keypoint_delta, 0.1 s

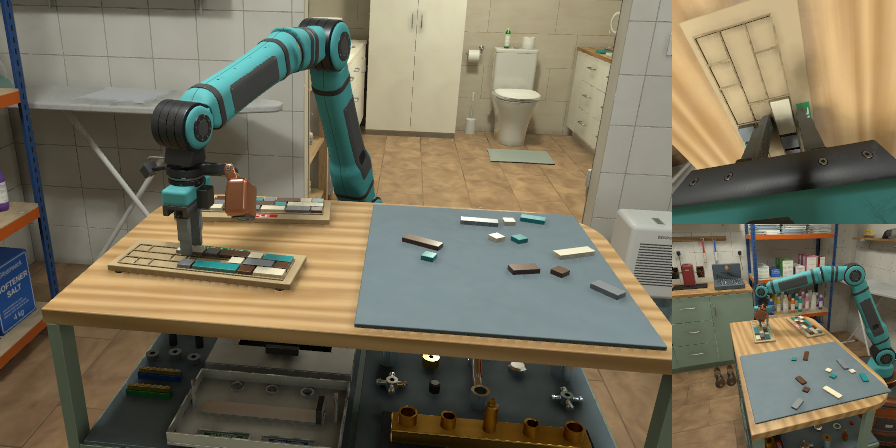R -261 458 1046, 0 100 0, 19 0 98, 36. Camera 492, 1 37 93, 100 -2 0

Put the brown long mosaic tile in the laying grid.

R526477505499500500502500499
